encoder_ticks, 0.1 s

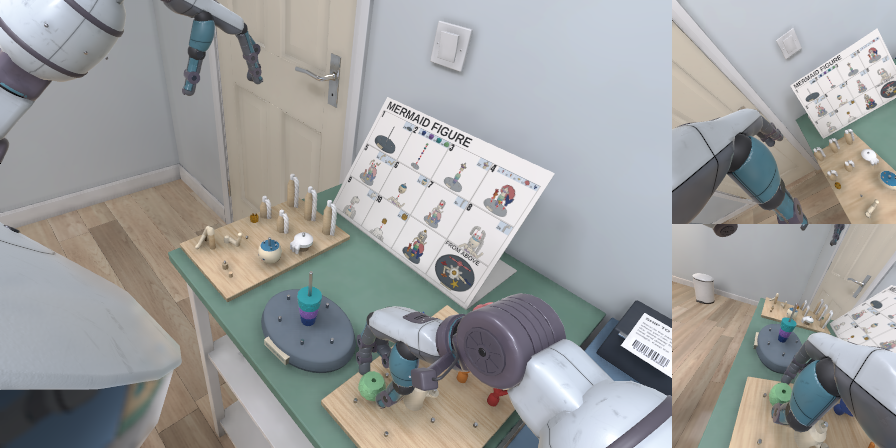R joints 114 45 -80 124 91 -57 8, 554 29 53, -19 8 -98, 31 95 1, 20, tips 22 29 153, 23 83 155, 9 54 86. L joints 90 78 -13 104 80 -97 17, 636 562 330, 0 0 -100, -100 0 0, 119, tips 21 14 152, 30 -130 154, 6 -130 154. Torso joints 282. Camera 239 -167 609, 57 56 -60, 74 -67 8
3348,2562,1140,3462,3081,1396,2141,20,22,29,153,23,83,155,9,54,86,3070,2933,1905,3237,2955,940,2241,119,21,14,152,30,-130,154,6,-130,154,282

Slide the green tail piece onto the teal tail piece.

3385,2525,1147,3447,3100,1379,2173,5,22,39,151,24,73,153,9,54,83,3070,2933,1906,3236,2955,941,2241,119,21,14,152,30,-130,154,6,-130,154,282
